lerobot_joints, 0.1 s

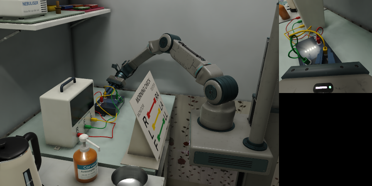R joints 48 64 16 67 45 70 56, 652 -250 68, 41 73 -54, 87 -49 0, 13. Torso joints 453. Base. Camera 217 1084 645, 16 -91 -38, -98 -19 2
{"j1.pos": 48.1, "j2.pos": 64.1, "j3.pos": 16.3, "j4.pos": 66.6, "j5.pos": 44.6, "j6.pos": 70.3, "j7.pos": 56.5, "grip.pos": 12, "t1.pos": 452.9, "forward.pos": 0.0, "left.pos": 0.0, "turn_left.pos": 0.0}

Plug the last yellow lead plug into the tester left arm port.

{"j1.pos": 47.7, "j2.pos": 65.2, "j3.pos": 15.9, "j4.pos": 66.2, "j5.pos": 44.2, "j6.pos": 69.4, "j7.pos": 56.3, "grip.pos": 0, "t1.pos": 452.3, "forward.pos": 0.1, "left.pos": 0.0, "turn_left.pos": 0.0}
